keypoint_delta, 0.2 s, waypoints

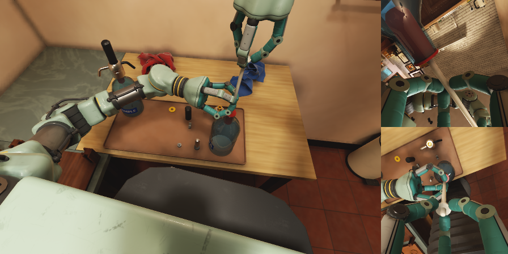R 119 242 332, 0 100 0, 50 0 -86, 19, tips 0 -19 146, 14 8 146, -15 9 146. L 125 383 323, 91 -3 -40, 40 1 91, 7, tips 0 16 133, 6 -6 133, -8 -6 132. Base. Head 14 57. Camera 1475, 0 84 54, 100 0 0

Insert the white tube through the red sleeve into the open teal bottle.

R501510499507500489493501514t500507497i492496496m509495496 L466503520515500533485499465t500516501i520490499m483491500 B500500500 E500499
